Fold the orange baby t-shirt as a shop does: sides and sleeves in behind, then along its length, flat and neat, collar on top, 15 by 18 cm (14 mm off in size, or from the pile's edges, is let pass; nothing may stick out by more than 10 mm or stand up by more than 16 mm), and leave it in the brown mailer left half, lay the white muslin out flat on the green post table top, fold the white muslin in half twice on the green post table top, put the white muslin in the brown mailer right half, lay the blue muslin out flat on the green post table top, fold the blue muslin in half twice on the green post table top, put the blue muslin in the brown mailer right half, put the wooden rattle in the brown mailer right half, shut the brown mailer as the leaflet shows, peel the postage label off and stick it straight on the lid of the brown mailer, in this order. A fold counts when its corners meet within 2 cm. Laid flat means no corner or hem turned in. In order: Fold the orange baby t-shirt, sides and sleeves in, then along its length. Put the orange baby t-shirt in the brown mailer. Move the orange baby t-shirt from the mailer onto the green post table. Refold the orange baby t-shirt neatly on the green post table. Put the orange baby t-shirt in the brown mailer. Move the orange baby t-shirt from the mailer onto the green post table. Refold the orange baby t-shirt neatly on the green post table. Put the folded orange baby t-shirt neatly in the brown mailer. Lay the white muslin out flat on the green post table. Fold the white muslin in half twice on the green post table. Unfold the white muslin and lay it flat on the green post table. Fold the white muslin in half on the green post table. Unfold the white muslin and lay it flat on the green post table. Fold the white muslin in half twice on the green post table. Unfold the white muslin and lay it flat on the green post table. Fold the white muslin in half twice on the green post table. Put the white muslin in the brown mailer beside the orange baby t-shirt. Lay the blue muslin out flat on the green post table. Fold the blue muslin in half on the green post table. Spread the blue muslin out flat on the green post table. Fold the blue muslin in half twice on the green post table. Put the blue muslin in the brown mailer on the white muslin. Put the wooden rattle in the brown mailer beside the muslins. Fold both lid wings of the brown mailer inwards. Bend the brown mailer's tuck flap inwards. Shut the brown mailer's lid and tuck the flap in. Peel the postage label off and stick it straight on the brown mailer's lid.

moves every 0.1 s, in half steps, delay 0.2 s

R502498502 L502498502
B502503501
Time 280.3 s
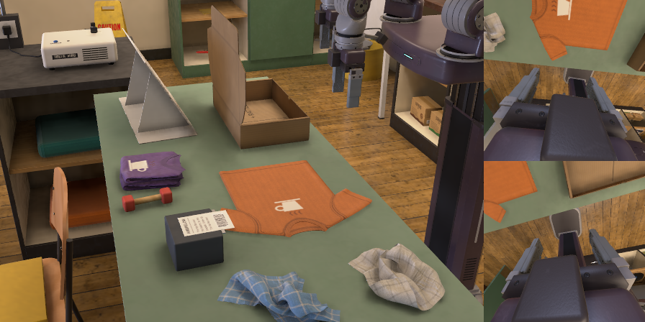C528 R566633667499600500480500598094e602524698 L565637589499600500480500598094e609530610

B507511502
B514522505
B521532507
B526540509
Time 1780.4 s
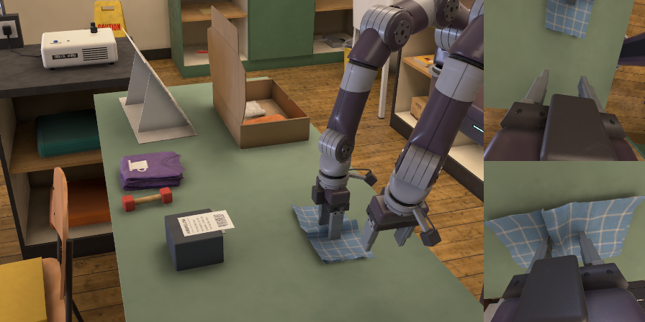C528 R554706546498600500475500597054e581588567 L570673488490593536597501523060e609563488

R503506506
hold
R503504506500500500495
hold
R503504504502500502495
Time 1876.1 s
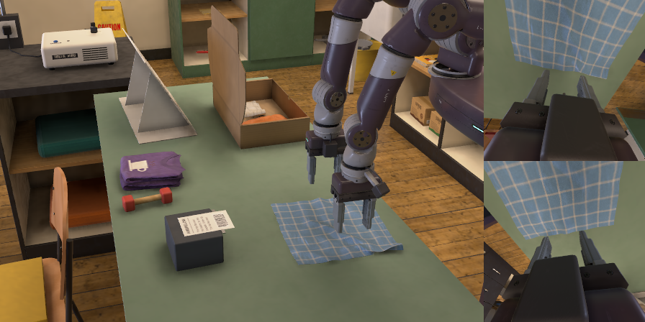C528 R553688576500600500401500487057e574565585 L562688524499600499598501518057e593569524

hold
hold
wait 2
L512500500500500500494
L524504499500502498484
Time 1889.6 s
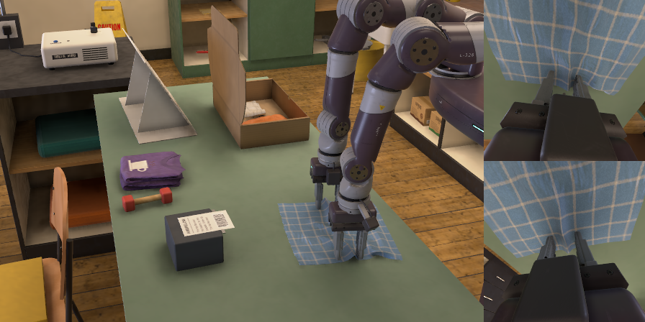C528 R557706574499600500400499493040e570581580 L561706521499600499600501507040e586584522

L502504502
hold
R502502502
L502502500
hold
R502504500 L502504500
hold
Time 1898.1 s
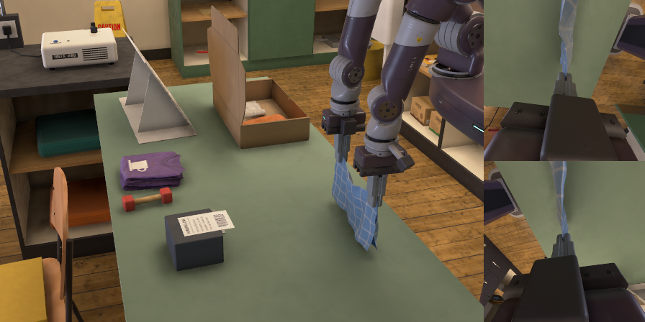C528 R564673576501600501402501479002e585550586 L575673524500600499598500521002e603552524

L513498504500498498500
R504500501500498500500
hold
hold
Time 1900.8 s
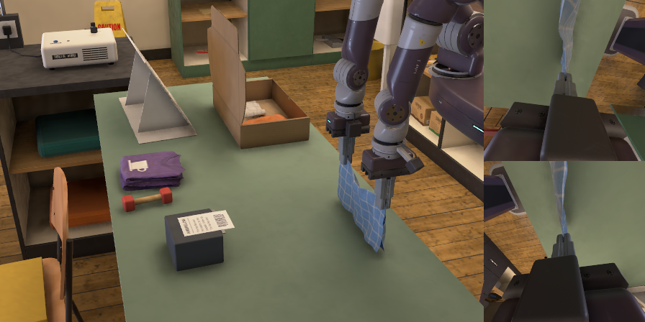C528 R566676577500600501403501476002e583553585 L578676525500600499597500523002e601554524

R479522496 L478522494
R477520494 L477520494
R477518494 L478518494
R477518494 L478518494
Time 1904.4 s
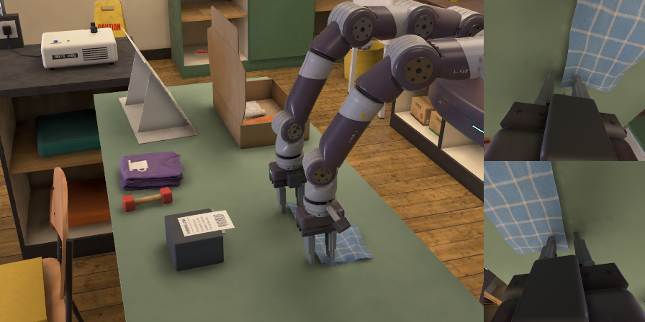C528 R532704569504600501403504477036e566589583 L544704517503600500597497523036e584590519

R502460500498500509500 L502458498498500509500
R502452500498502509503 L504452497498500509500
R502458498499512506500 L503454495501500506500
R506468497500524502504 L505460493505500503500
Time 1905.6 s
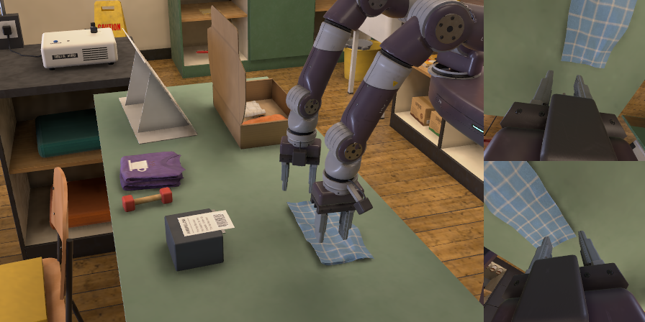C528 R537687564498600500402498521057e573571580 L550683508494599509597503523043e592568508

R524494485500532498500 L524486477508500499500
R522496486500532498503 L523488479508500500504
R520498486500532498500 L521490482509500502500
R518498486500534500503 L519490484509500502504
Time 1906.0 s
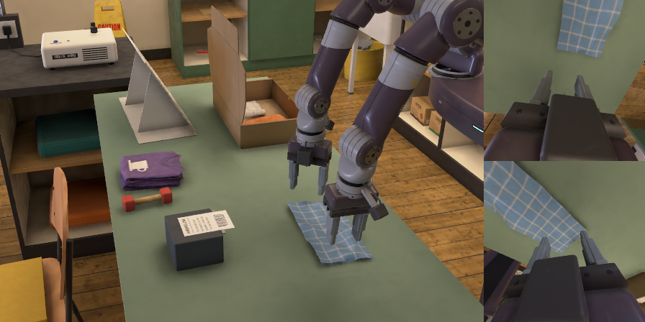C528 R542686560499600500411499545064e576569578 L555680502494599515597502523048e596565502

R520498486500534500500 L520490486511500502500
R520498486500532500503 L520492486511500502504
R518498486500532500500 L520492486508500500500
R517498484500532500503 L520492486508500500504
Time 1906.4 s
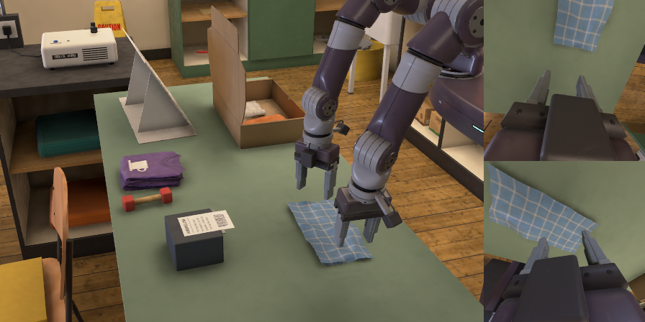C528 R546686557499600501426499567070e578568575 L559678498492597523597502524057e599564497

R517498484498532500500 L520494486509500502500
R518500486498532500503 L518494488509500504504
R518500486500534500500 L518494488511500502500
R518498486500532500500 L520494488511500502504
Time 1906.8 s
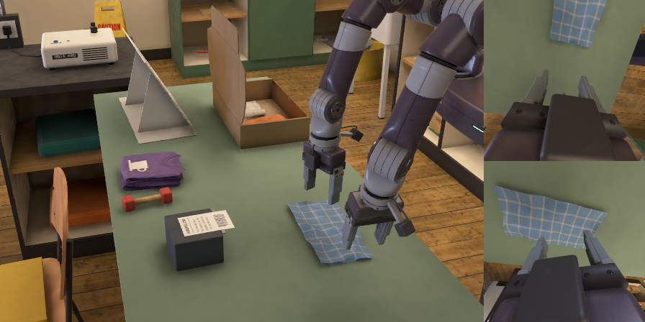C528 R550686553499600500445499584076e580568572 L563677494491595529597502524065e602563492

R518498486500530500500 L518494488509500502500
R516498489500526500504 L517494491506500501500
R511498492500520500500 L513494493506500501500
R509498494498516500500 L509494496
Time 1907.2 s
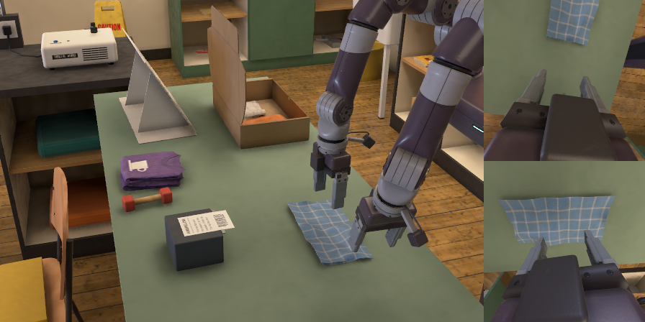C528 R554686550499600501467499594080e582568570 L567676491489593536597502524068e604564488

L506496499
R502498502500502500500 L502498502500500500500
hold
hold
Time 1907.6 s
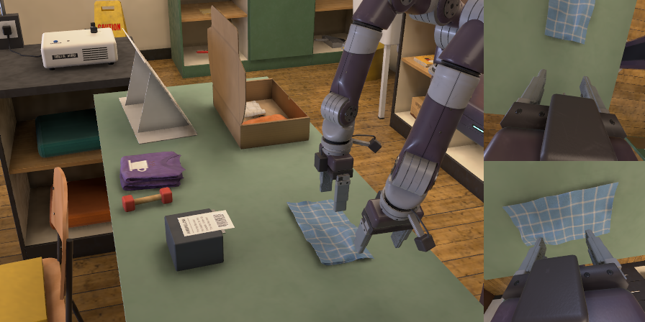C528 R555686548499600500476499597080e582567569 L568676490489592538597502524068e605564486

L502498502
hold
R501498504
hold
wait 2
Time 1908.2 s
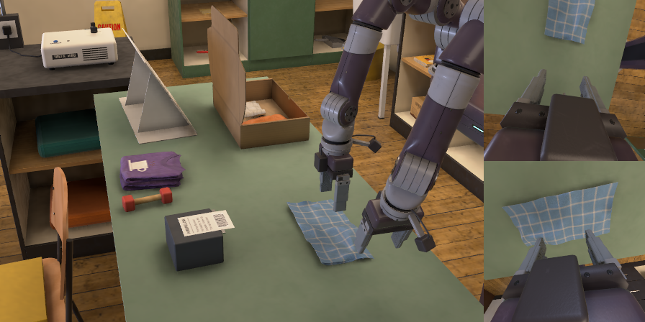C528 R555686549499600501476499597080e582567569 L568676490489592539597502524068e605564486

R500506502
R500516500500500500497
R500522498
R499528496498502500496
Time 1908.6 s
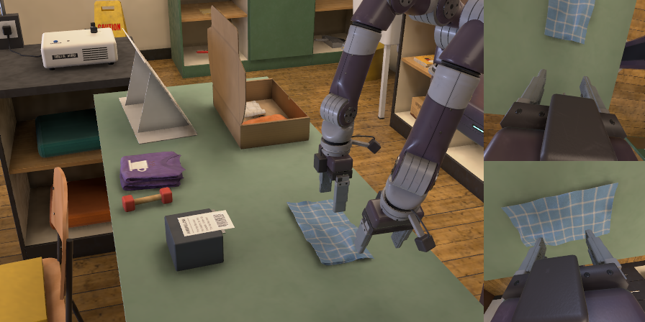C528 R555687548499600501476499597079e582569569 L568676490489592539597502524068e605564486

R499532496
R500536498
R500536498
R500536498
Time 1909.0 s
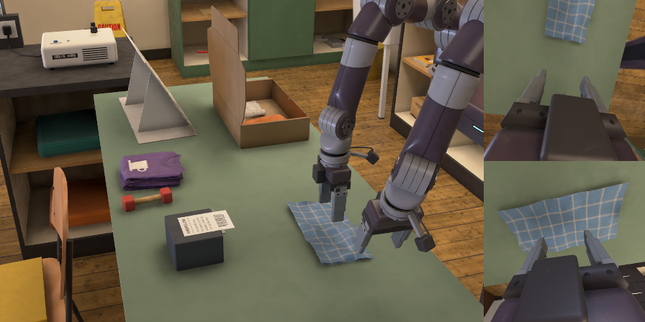C528 R554695547500600500477500597075e580576567 L568676490489592539597502524068e605564486

R500534500
R500530502500502500497
R501524504
R500516502
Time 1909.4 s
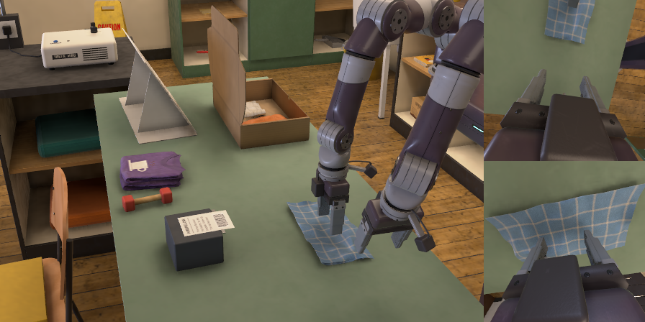C528 R554703547500600500478500597072e578583565 L568676490489592539597502524068e605564486

R502508502
hold
hold
hold
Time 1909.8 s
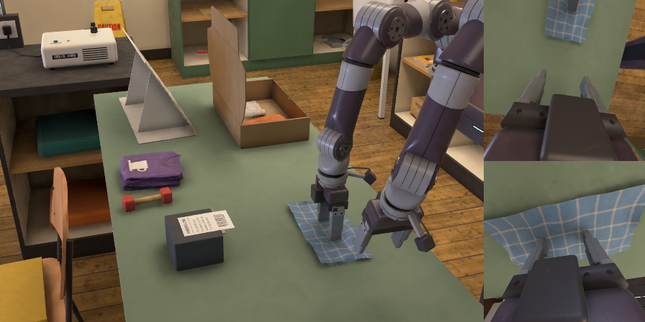C528 R554706547500600500478500598072e578585565 L568676490489592539597502524068e605564486

R502502502
R502506502
R503506504
R503508504
hold
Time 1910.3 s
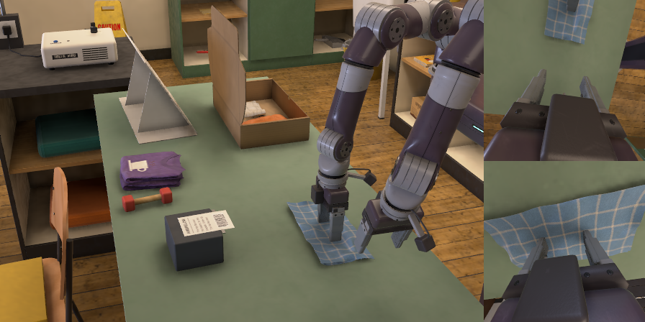C528 R554706547500600500478500598072e578586565 L569676490489592539597502524068e605564486

hold
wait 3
R503506504
R503502504500500500500
hold
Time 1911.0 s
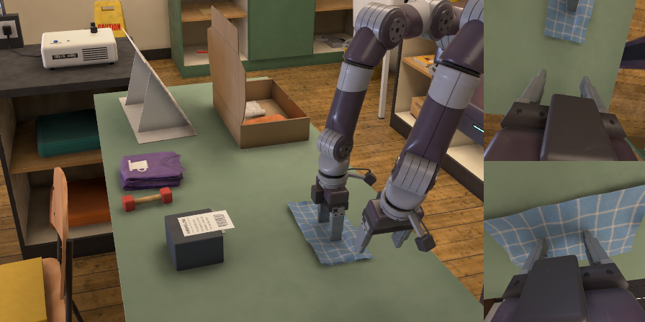C528 R554706547500600500478500598071e578586565 L569676490489592539597502524068e605564486

R503504504
R505506503500500500497
hold
R503508504
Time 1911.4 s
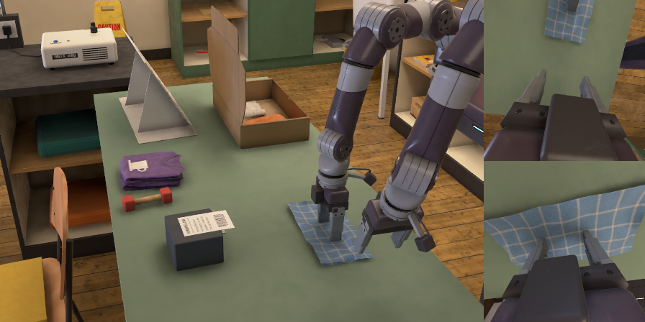C528 R554706547499600499478500598069e578586565 L569676490489592539597502524068e605564486

hold
R503508504500500500497
hold
hold
hold
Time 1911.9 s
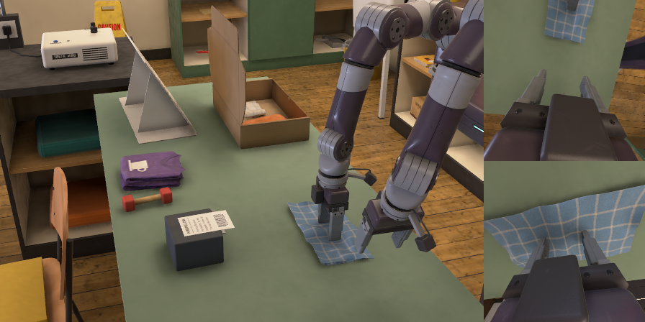C528 R554706547499600499478500598066e578586565 L569676490489592539597502524068e605564486

R503506504500500500496
hold
R503508506
hold
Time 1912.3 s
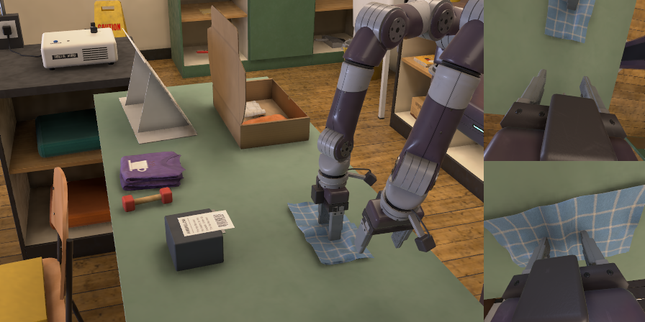C528 R554706547499600499478500597062e578586565 L568676490489592539597502524068e605564486

R503508504500500498497
L500498502
R503508504500500500500
hold
R505508503500500500496
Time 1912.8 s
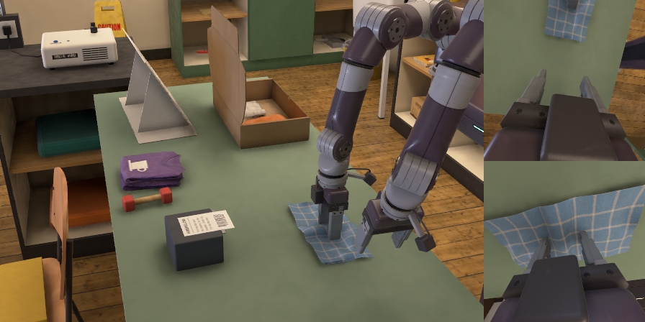C528 R554706547500600500478500597059e578586565 L569676490489592539597502524068e605564486

hold
hold
hold
R503508506500500500497
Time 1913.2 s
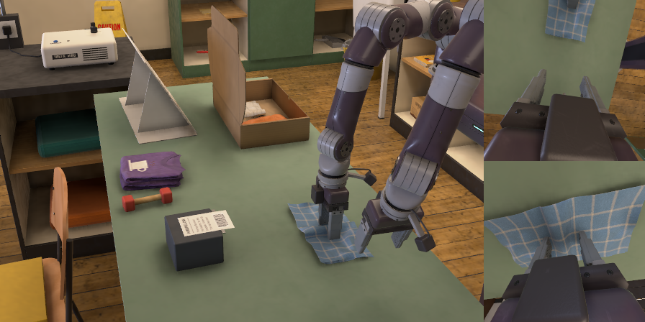C528 R554706547499600499478500597056e578586565 L568676490489592539597502524068e605564486

hold
hold
hold
R505506505500500498497
hold
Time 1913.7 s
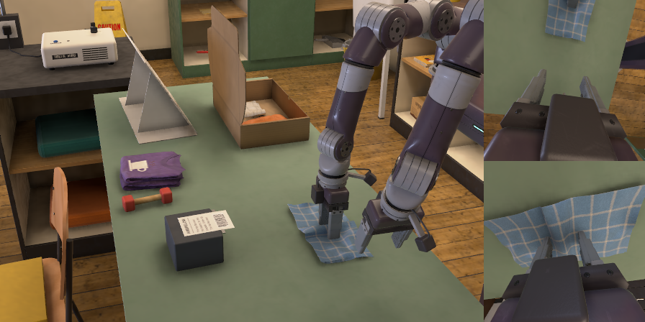C528 R554706547499600499478500597053e578586565 L569676490489592539597502524068e605564486

R503508504
hold
R505508503500500500496
hold
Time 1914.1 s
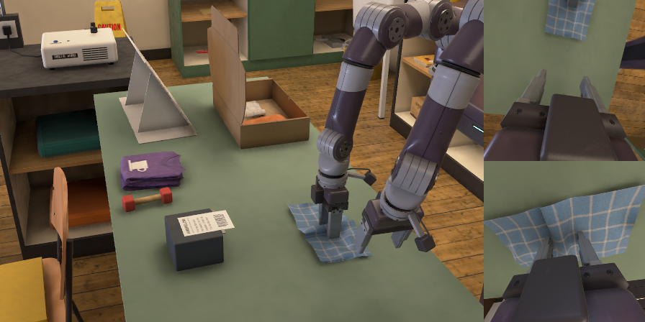C528 R554706547499600499478500597050e578586565 L569676490489592539597502524068e605564486

hold
hold
R503508506500500500497
hold
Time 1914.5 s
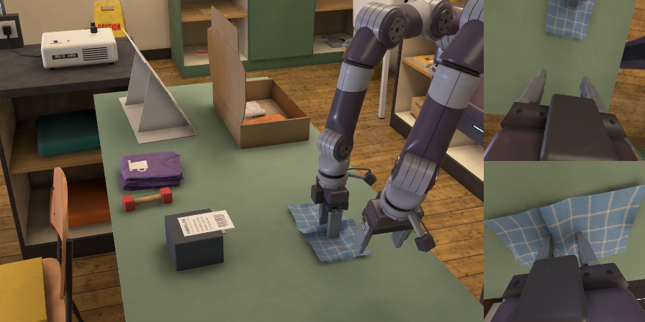C528 R554706547499600499478500597046e578586565 L568676490489592539597502524068e605564486

hold
hold
R505508503500500498497
hold
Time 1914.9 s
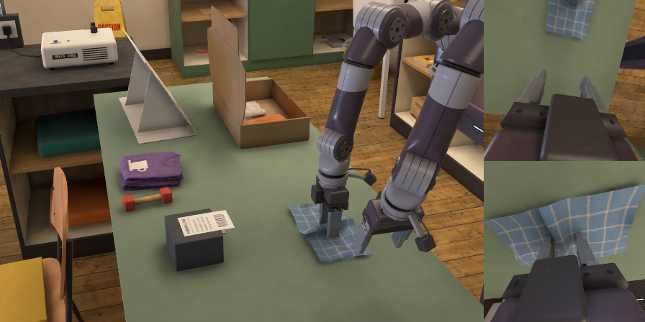C528 R554706547499600499477500597043e578586565 L569676490489592539597502524068e605564486

R503508506
R503508506500500500500
R505508503500500500496
hold
